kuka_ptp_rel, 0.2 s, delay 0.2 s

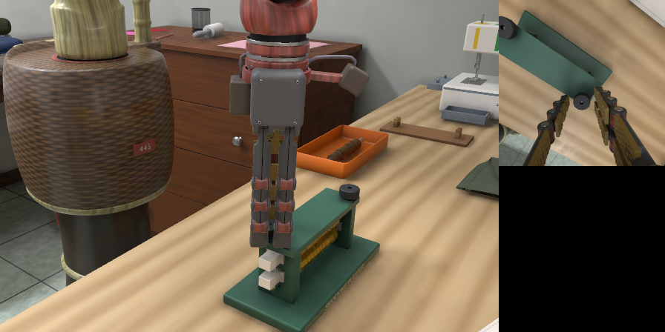R joints 18 46 20 57 0 57 121, 748 -229 114, -2 0 -100, 66 -75 -1, 42. Torso joints 250. Camera 1055 -620 383, -61 70 -38, 75 66 1

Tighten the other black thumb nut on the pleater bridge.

PTP_REL {A1 0.06, A2 -2.30, A3 -0.10, A4 1.25, A5 0.24, A6 0.50, A7 -0.20}
GRIP(82.0)
